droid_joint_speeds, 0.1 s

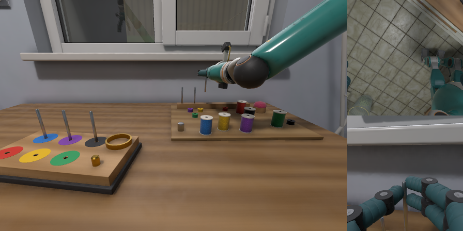R joints 83 97 -93 119 -22 -70 -141, 590 -483 148, 92 -37 -8, -38 -93 1, 0, tips 0 -9 145, 12 8 146, -12 8 146. L joints 29 143 21 77 -40 115 -74, 369 379 480, 0 0 -100, 0 -100 0, 126, tips 0 75 145, 12 -74 147, -12 -74 147. Torso joints 387. Base. Head -34 20. Camera 173 -52 193, 78 -53 -34, -56 -83 0

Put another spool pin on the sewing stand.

[0.12, 0.03, 0.14, 0.29, 0.09, -0.02, -0.26, 1.00, 0.000, 0.000, 0.000, 0.000, 0.000, 0.000, 0.000, 0.000, 0.000, 0.00, 0.01, 0.00, 0.00, 0.00, 0.00, 0.00, 0.00, 0.000, 0.000, 0.000, 0.000, 0.000, 0.000, 0.000, 0.000, 0.000, 0.000, 0.000, 0.000, 0.00, 0.00, 0.00]
